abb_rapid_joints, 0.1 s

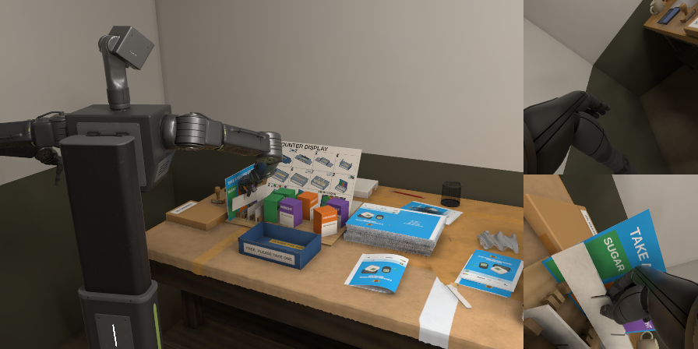R joints 65 44 -101 63 -25 21 67, 621 -241 906, 43 2 -90, 33 93 18, 0, tips 13 34 104, 19 45 105, 6 44 105, -8 34 50, -18 33 45. L joints 90 108 -115 124 39 -30 36, 393 461 1042, 18 16 -97, -98 9 -17, 81, tips 12 10 103, 17 -89 104, 3 -90 106, -11 -91 102, -24 -88 86. Torso joints 859. Base. Camera -1288 -698 1672, 93 19 -33, 19 -98 -3
T_ROB_R: MoveAbsJ [65.4,44.1,-101.0,63.1,-24.8,20.7,66.5], vmax, fine, tool0;
T_ROB_R: g_MoveTo 0.0;
T_ROB_R: Set_thumb [12.9,33.6,104.4];
T_ROB_R: Set_index [19.3,45.4,105.2];
T_ROB_R: Set_middle [5.7,44.5,105.5];
T_ROB_R: Set_ring [-8.1,33.6,50.3];
T_ROB_R: Set_little [-17.8,33.3,45.3];
T_ROB_L: MoveAbsJ [90.2,108.3,-114.7,123.6,39.3,-29.7,35.7], vmax, fine, tool0;
T_ROB_L: g_MoveTo 80.6;
T_ROB_L: Set_thumb [12.3,10.4,103.2];
T_ROB_L: Set_index [17.3,-88.6,104.4];
T_ROB_L: Set_middle [3.1,-90.2,105.5];
T_ROB_L: Set_ring [-10.5,-90.6,102.3];
T_ROB_L: Set_little [-23.7,-87.9,85.7];
Set_torso [859.4];
Set_base [0.0,0.0,0.0];

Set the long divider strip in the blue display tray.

T_ROB_R: MoveAbsJ [86.0,49.8,-125.2,81.9,-28.4,5.5,87.0], vmax, fine, tool0;
T_ROB_R: Set_thumb [13.5,44.0,100.7];
T_ROB_R: Set_index [18.6,42.2,103.8];
T_ROB_R: Set_middle [4.7,39.5,102.5];
T_ROB_R: Set_ring [-8.1,33.6,48.6];
T_ROB_R: Set_little [-17.6,33.8,44.2];
T_ROB_L: MoveAbsJ [90.2,108.4,-114.6,123.7,39.3,-29.8,35.7], vmax, fine, tool0;
T_ROB_L: g_MoveTo 80.4;
T_ROB_L: Set_thumb [12.8,9.7,103.4];
T_ROB_L: Set_index [17.3,-89.3,104.4];
T_ROB_L: Set_middle [3.3,-90.0,104.8];
T_ROB_L: Set_ring [-10.5,-90.7,102.3];
T_ROB_L: Set_little [-23.7,-88.3,85.3];
Set_base [0.0,-0.1,0.0];
